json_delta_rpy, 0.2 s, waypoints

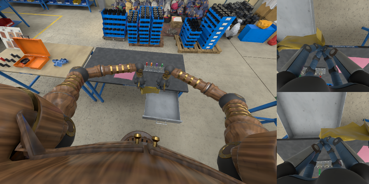R 661 -138 936, 7 5 -100, 70 71 8, 0, tips 0 -4 181, 12 2 180, 2 16 177, -12 3 180. L 657 67 936, 8 -6 -100, -71 70 -10, 2, tips 0 8 182, 16 -2 180, 1 -13 180, -9 -3 180. Base. Camera 105 9 1743, 50 8 -86, 15 -99 0

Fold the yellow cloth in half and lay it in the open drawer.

{"right": {"position": {"x": 0.9, "y": 46.6, "z": 18.1}, "rotation": {"roll": 0.3, "pitch": 1.6, "yaw": 0.5}, "thumb": {"thumb_x": 0.0, "thumb_y": 18.3, "thumb_z": -10.2}, "index": {"index_x": -22.9, "index_y": -1.2, "index_z": -14.2}, "middle": {"middle_x": -1.8, "middle_y": -16.2, "middle_z": -9.5}, "ring": {"ring_x": 23.5, "ring_y": -2.9, "ring_z": -14.4}}, "left": {"position": {"x": 1.6, "y": 47.7, "z": 19.1}, "rotation": {"roll": 0.2, "pitch": 2.1, "yaw": 0.0}, "grip": 0.00, "thumb": {"thumb_x": 0.0, "thumb_y": -19.9, "thumb_z": -11.9}, "index": {"index_x": -24.1, "index_y": 2.1, "index_z": -13.7}, "middle": {"middle_x": -0.7, "middle_y": 22.5, "middle_z": -14.4}, "ring": {"ring_x": 24.3, "ring_y": 2.7, "ring_z": -15.5}}, "base": {"forward": -0.1, "left": -0.1, "turn_left": 0.0}}
